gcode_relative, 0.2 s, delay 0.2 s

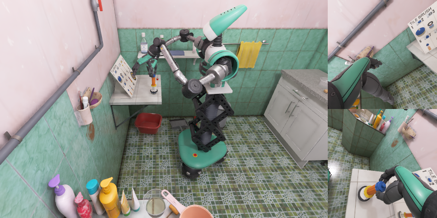R 490 -167 1007, -1 2 -100, 50 87 1, 28, tips 16 26 124, 23 69 125, 6 69 125, -10 43 56, -22 42 51. L 537 203 1196, 0 0 -100, -100 0 0, 96, tips 15 12 123, 21 -106 124, 4 -106 125, -13 -107 122, -28 -104 102. Base. Camera 435 1240 1660, -2 -81 -59, -100 2 1

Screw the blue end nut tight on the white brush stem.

T1 G91 G1 X-0.8 Y0.5 Z-0.9 A-0.1 B0.5 C-15.3 S13.3
T1 M100 (index) 0.2 -1.0 -0.5
